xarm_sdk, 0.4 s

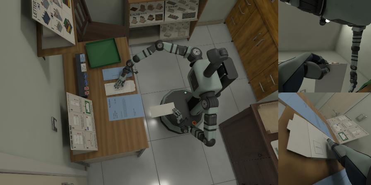R 680 -184 796, 16 15 -98, 69 69 22, 26, tips 47 87 63, 22 121 81, 3 130 84, -15 121 83. L 293 161 854, 50 -86 -2, -1 2 -100, 0, tips 13 -40 102, 20 -51 105, 5 -50 105, -8 -36 47. Base. Camera 804 616 2589, -13 -35 -93, -98 19 7
right.set_servo_cartesian([679.8, -184.0, 796.0, 167.2, 0.6, 135.1])
right.set_gripper_position(271)
right.move_thumb(46.7, 87.3, 62.5)
right.move_index(22.2, 120.8, 81.0)
right.move_middle(3.0, 130.4, 83.8)
right.move_ring(-15.1, 121.3, 82.6)
left.set_servo_cartesian([293.2, 160.9, 853.5, -91.1, 0.1, -149.7])
left.set_gripper_position(0)
left.move_thumb(13.1, -40.3, 101.9)
left.move_index(20.0, -50.7, 104.5)
left.move_middle(4.8, -50.0, 104.9)
left.move_ring(-8.2, -36.1, 46.7)
base.move(0.0, 0.0, 0.0)

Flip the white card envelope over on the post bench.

right.set_servo_cartesian([634.5, -184.8, 786.6, 167.8, 0.3, 135.2])
right.set_gripper_position(257)
right.move_thumb(47.0, 87.7, 62.7)
right.move_index(22.3, 119.6, 81.3)
right.move_middle(3.5, 128.5, 86.0)
right.move_ring(-14.4, 122.1, 80.6)
left.set_servo_cartesian([293.5, 160.8, 853.3, -91.2, 0.1, -149.7])
left.move_thumb(13.7, -47.1, 99.5)
left.move_index(18.7, -46.8, 103.5)
left.move_middle(4.6, -45.4, 103.0)
left.move_ring(-8.2, -36.1, 46.6)
base.move(0.0, -0.1, 0.0)
